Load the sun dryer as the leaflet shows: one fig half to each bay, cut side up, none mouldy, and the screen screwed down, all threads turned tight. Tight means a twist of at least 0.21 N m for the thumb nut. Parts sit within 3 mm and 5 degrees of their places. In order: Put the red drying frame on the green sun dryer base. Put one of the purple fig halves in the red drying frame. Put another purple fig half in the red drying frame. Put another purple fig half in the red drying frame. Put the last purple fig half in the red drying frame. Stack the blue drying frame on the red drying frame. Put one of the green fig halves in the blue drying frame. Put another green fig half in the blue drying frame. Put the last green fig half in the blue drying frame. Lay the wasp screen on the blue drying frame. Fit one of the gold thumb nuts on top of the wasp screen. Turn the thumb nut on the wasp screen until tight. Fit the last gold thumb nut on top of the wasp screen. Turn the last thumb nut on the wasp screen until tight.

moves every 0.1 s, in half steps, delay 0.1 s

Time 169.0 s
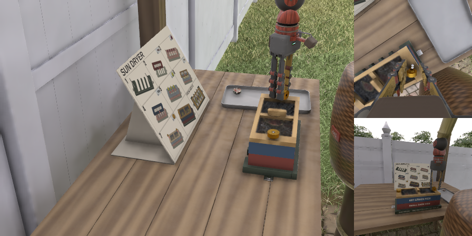C528 R574637548500600500555500584036e626477541

R502496501499384502500
R501496502500384500500
R501498502500384500500
R501498502500384500500
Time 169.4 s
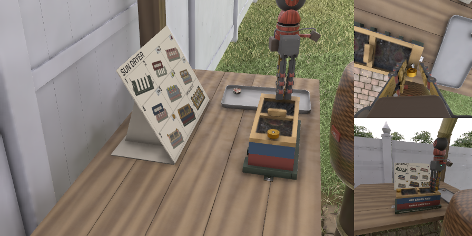C528 R575636549500600500475500597036e626477541

R502498501500384500500
R502496501500384500500
R502498501500384500500
R502498501499382502500
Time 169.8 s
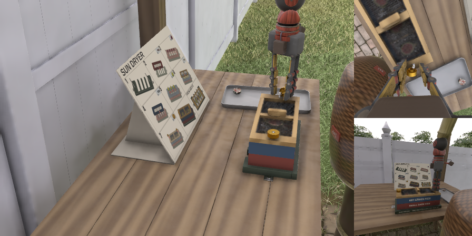C528 R575636549500600500412500547036e626477541

R502498501498382501500
R501496502498384499500
R499496502500384500500
R502498501499384502487
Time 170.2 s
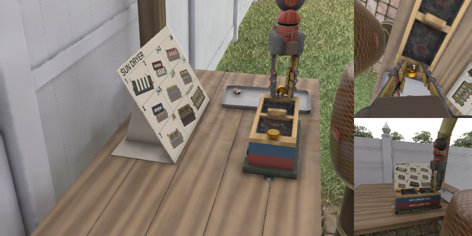C528 R574636549500600500406500466036e626477541

R502498501499384502500
R504498501500392500500
R502496501500430500500
R502498501500472500500
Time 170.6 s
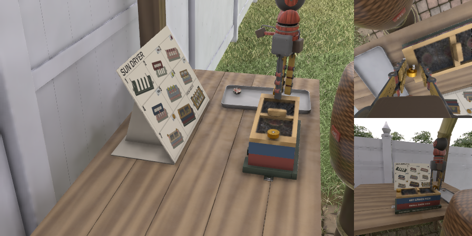C528 R575637549500600500457500410032e626477541

hold
hold
hold
R502496501
hold
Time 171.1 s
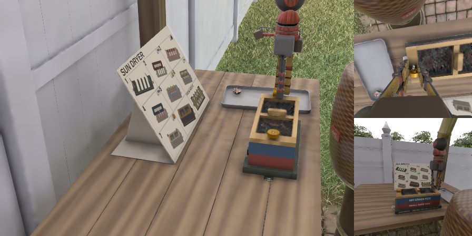C528 R574637549500600500462500407023e626477541

hold
hold
hold
hold
R504498501
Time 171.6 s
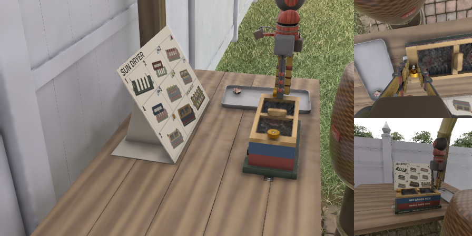C528 R574636549500600500462500408023e626477541

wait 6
R502498501500500500520
hold
hold
hold
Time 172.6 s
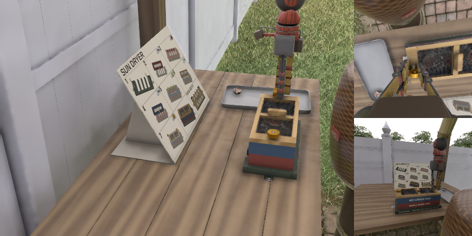C528 R575637549500600500462500408023e626477541

hold
hold
hold
hold
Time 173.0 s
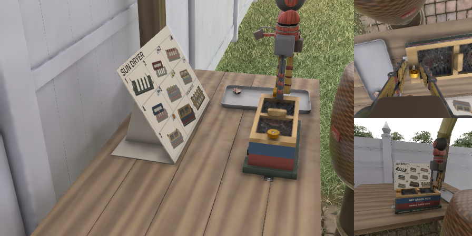C528 R575637549500600500462500408043e626477541

R501496502500506500500
R501494502500518500500
R499492502500528500500
R499492502500532500500
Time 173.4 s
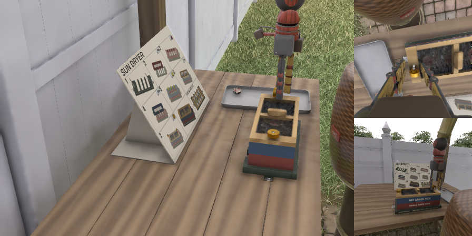C528 R574636549500600500454500411043e627477541

R499494502500532500500
R499494502500532500500
R499494502500534500500
R499494502499534502500
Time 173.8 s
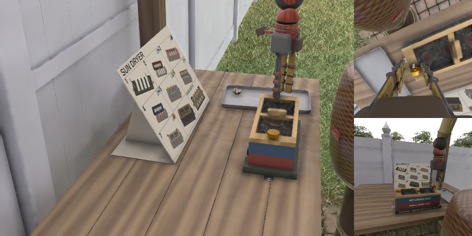C528 R574635549500600500435500424043e627477541

R499494502499532502500
R501494502500532500500
R499496502500534500500
R499496502500534500500
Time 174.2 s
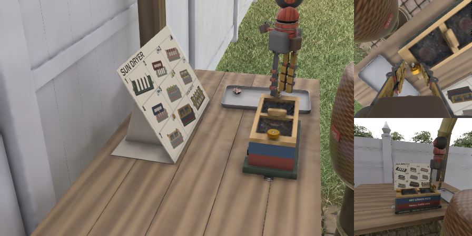C528 R574635549500600500419500442043e628476541

R499496502500532500500
R499496502500532500500
R499496502500532500500
R499496502500534500500
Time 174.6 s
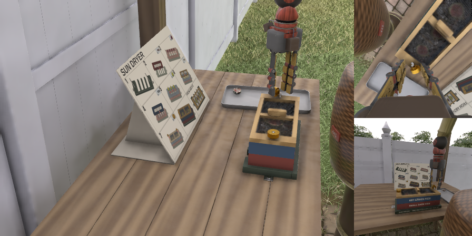C528 R573634549500600500407500463043e627476541

R499496502500534500500
R498496501500532500500
R498496501500532500500
R498496501500532500500
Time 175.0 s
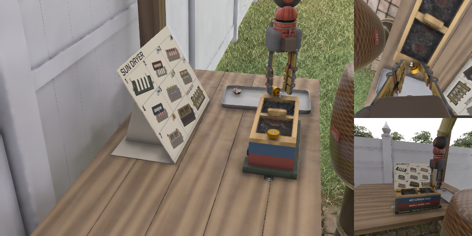C528 R572634549500600500401500486043e627476541

R499494502500534500500
R499494504500534500500
R499496504500532500500
R499496502500532500500
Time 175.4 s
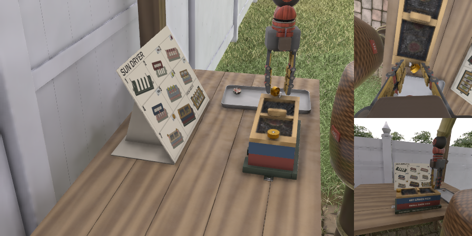C528 R572634550500600500401500510043e627476541

R499496502500534500500
R499496502500534500500
R499496502500532500500
R499496502500532500500
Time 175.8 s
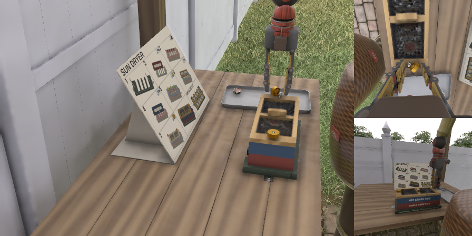C528 R571634550500600500406500534043e627476541

R499496502500532500500
R499496502500534500500
R499496502500534500500
R499496502500532500500
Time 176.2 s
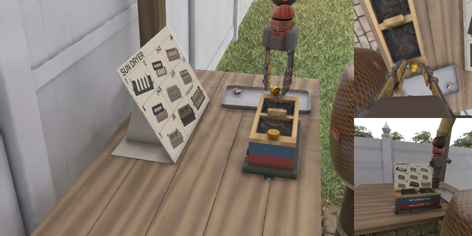C528 R571633550500600500417500555043e627476541

R499498502500532500500
R498498501500532500500
R499496502500534500500
R499496502500534500500
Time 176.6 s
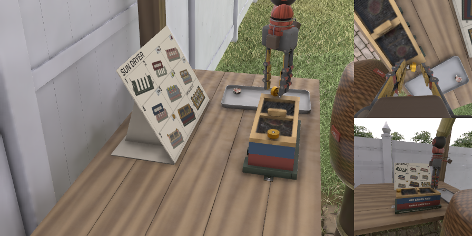C528 R570633550500600500432500573043e626476541

R499496502500532500500
R499496502500532500500
R498496501500532500500
R498496501500534500500
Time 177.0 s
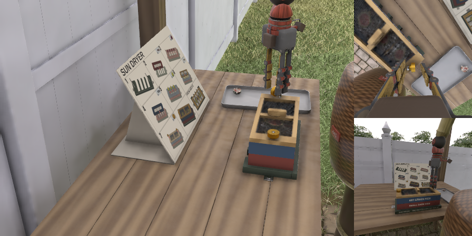C528 R569633550500600500451500587043e626476541

R498496501500534500500
R499496502500532500500
R499496502500532500500
R497496503499532502500
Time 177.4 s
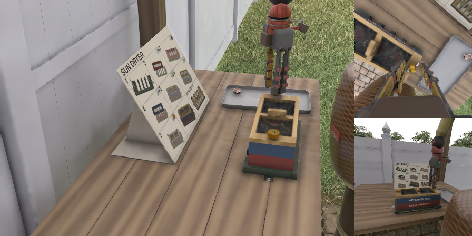C528 R569633551500600500473500596043e626476541

R497496503499530502500
R498496501500526500500
R499496502500518500500
hold
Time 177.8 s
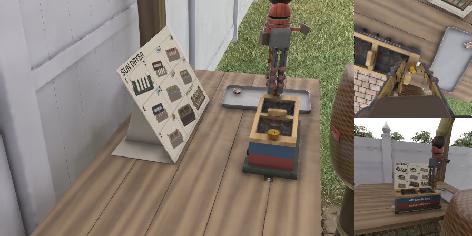C528 R568632551500600500493500600043e625476541

hold
R502496501
hold
R502490501500502500500
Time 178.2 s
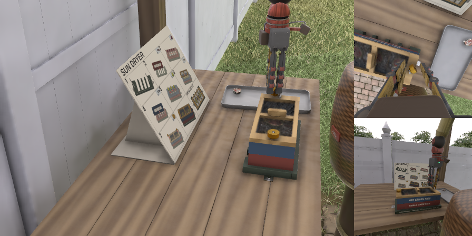C528 R568632551499600500495500600043e626476541

R502476501499506498500
R503472503495512496500
R503480503491522493500
R503492503490528491500
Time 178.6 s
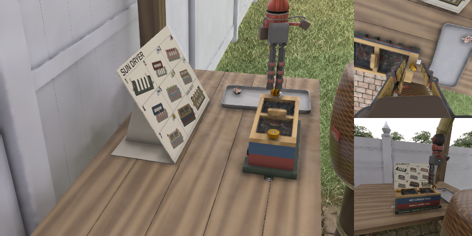C528 R568628551502600497504503600043e628475542

R501498502489530489500
R503498503489530489500
R503496503491530489500
R506496502491528489500
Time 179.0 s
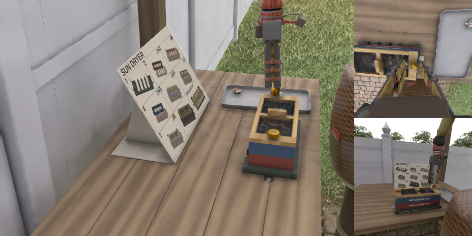C528 R568628552508599488526510596043e624476544

R506496502491528489500
R503496503493530488500
R503496503493528488500
R504496501494528486500
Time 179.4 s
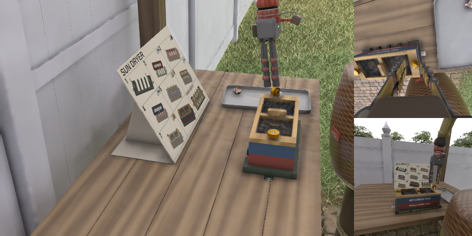C528 R568628552513597480546512588043e620477547

R504496501494528486500
R504496501494528486500
R504496501494528486500
R503496503494526484500
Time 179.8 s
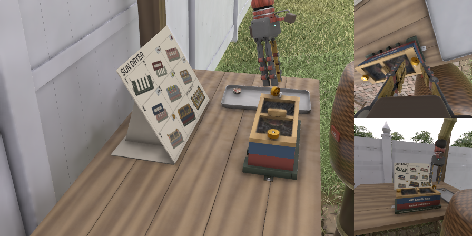C528 R569627552518594472564510576043e616479550

R504496501494526484500
R504496501494526484500
R504496501496524484500
R504496501496522484500
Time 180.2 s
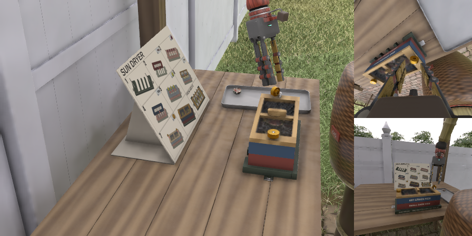C528 R569627553523591465578504563043e612481554

R504496501497518487500
R503496503498514491500
hold
hold
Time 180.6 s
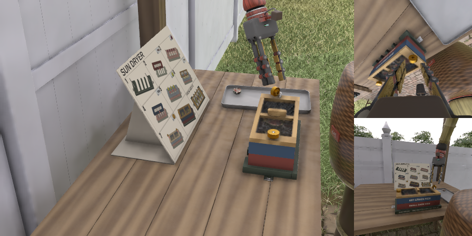C528 R570627553526588461584500555043e610482556

hold
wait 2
R501498496
hold
hold
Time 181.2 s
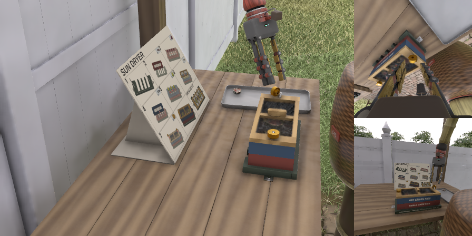C528 R569627553526588461584500555043e610482556

hold
R504516501
R503534503
R504538501
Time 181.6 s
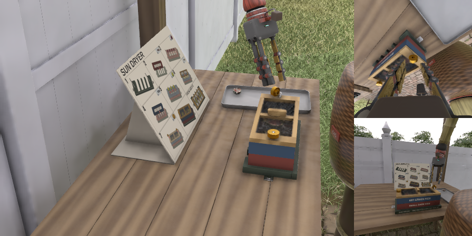C528 R570629553526588461584500555043e607484557

R502528501
R504514499
hold
hold
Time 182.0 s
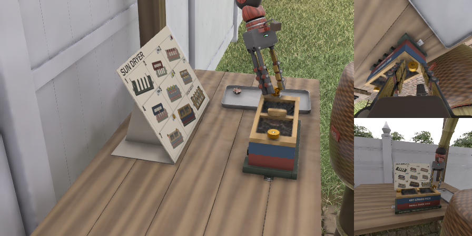C528 R570635553526588461584500555043e605486558

R502498499500500500479
hold
hold
hold
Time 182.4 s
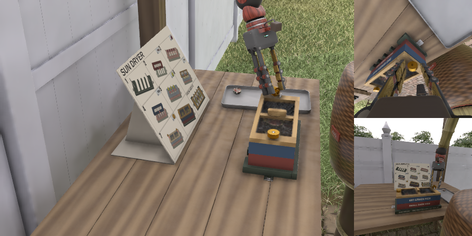C528 R570635553526588461584500555043e605487558

hold
hold
hold
hold
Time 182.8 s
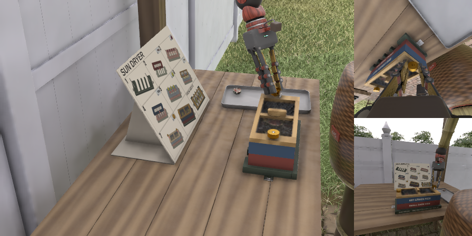C528 R570635553526588461584500555028e605487558

hold
R502496501499500502494
hold
hold
hold
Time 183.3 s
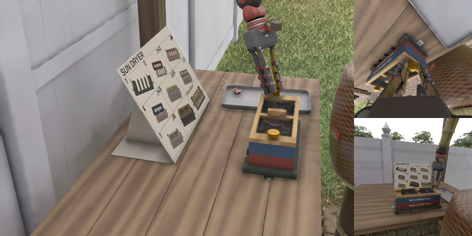C528 R570635553525588461584500555027e605486558

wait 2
R502472499
R500448500502502501500
R491442502509506505500
R482458503516512509500
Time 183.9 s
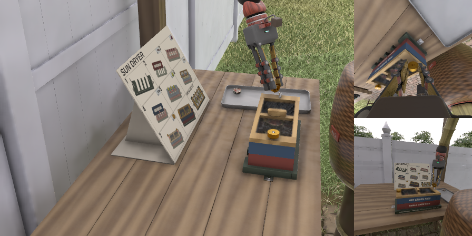C528 R569629553524589461584500554027e611482555

R458486511527518514500
R439512516534524518500
R430526520542526520500
R432530521547528519500
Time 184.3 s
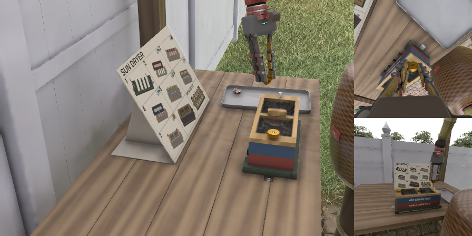C528 R560628556511597478591499542027e614479549

R439528518545528517500
R446528516543528516500
R450530515544526514500
R452536516545526510500
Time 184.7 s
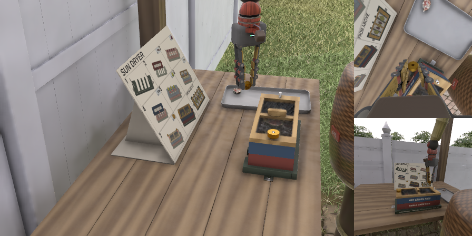C528 R547634560499600509597499522027e609482543

R456548517545526508500
R464562517546526505500
R475566516545524504500
R489558511534518503500
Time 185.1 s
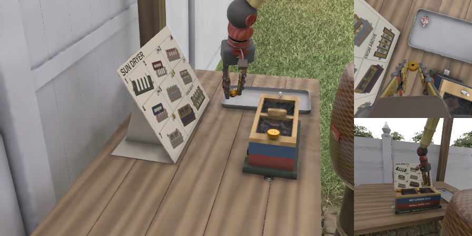C528 R538645563500592539600498503027e594496535

R500546506522510504500
R507538504510504503500
R507534504
R503530503
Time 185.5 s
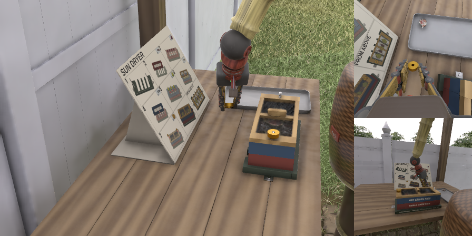C528 R537655564502586551600500496027e588505531

R501522502
R501510502
hold
hold
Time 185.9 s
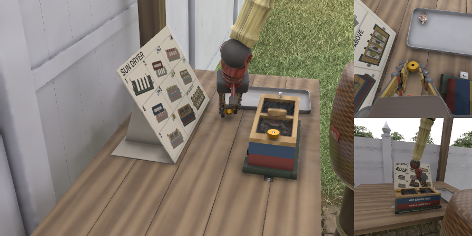C528 R537659564502586551600500496027e586507531

hold
hold
hold
R501498504
hold
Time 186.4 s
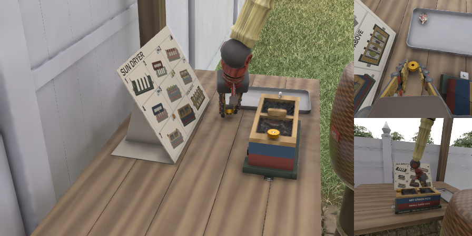C528 R537659564502586551600500496027e586508532

hold
R502496501
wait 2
R504500501
R504504501
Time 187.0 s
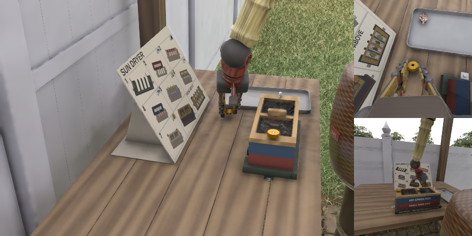C528 R537659564502586551600500496027e586508532

R502506501
R502504501
hold
hold
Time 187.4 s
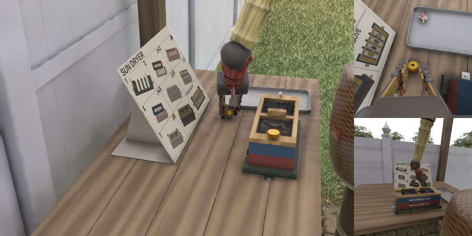C528 R538661564502586551600500496027e586509531

hold
R501496502500500500516
hold
hold
hold
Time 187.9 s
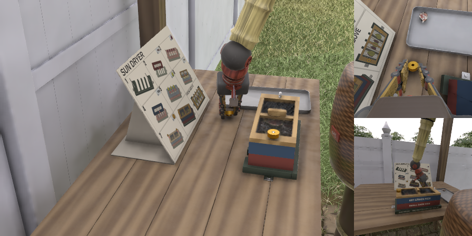C528 R538661564502586551600500496027e586509532

hold
hold
hold
hold
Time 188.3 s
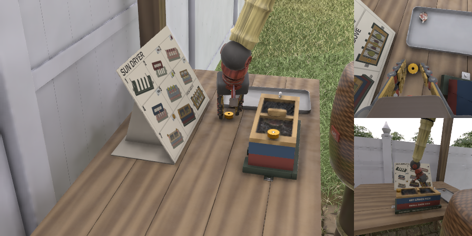C528 R538661564502586551600500496044e586509531

hold
hold
R502478501498498499500
R502458501497494497500
R500456500489478489500
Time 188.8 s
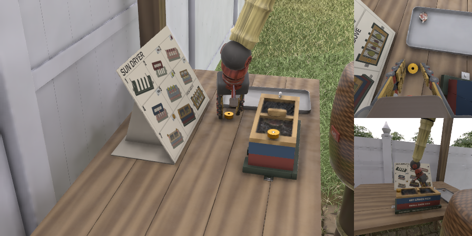C528 R537658564502586551600499497044e588505532

R504472501481462480500
R502480501475452479500
R499482502471446477500
R499482502470440479500
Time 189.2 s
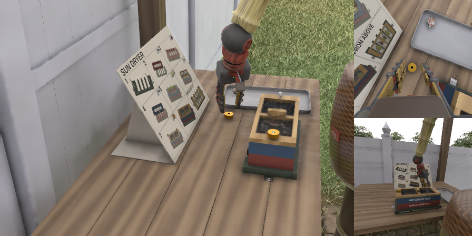C528 R538652564501592539596488525044e591497537

R501482504470438481500
R502488507471440484500
R500494508474442489500
R500504506475444491500
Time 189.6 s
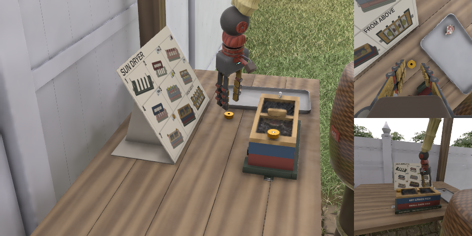C528 R538650565501598519574487566044e591492545

R501510504474444495500
R501516502476450496500
R502520501484464500500
R502518499492480500500
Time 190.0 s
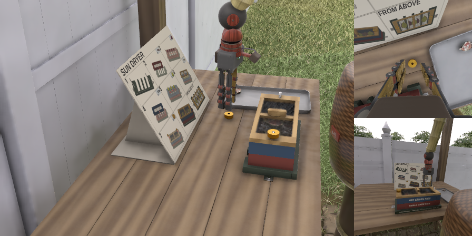C528 R537653566500600503545497589044e589494552

R502508499496492501500
hold
R502496499
hold
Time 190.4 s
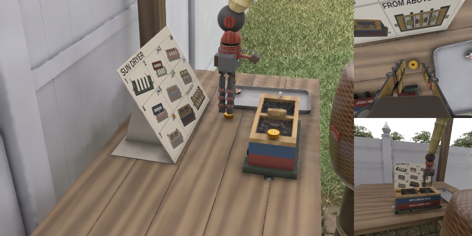C528 R537655566500600500540500592044e588495553

hold
hold
R502496499
hold
R502496499
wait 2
R502514499500510500500
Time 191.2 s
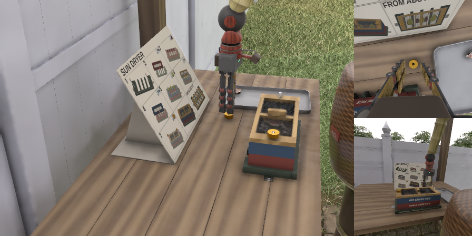C528 R538655565500600500540500592044e588495553

R504528499502518501500
R504536499502516499500
R500528500500506500500
R502516501
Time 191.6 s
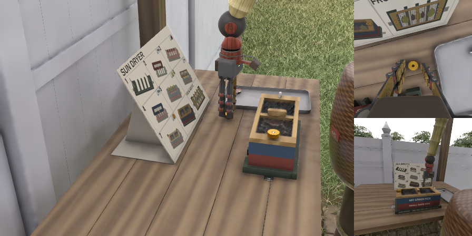C528 R538661565501600501549499587044e584499553

hold
hold
R502496499500500500478
hold
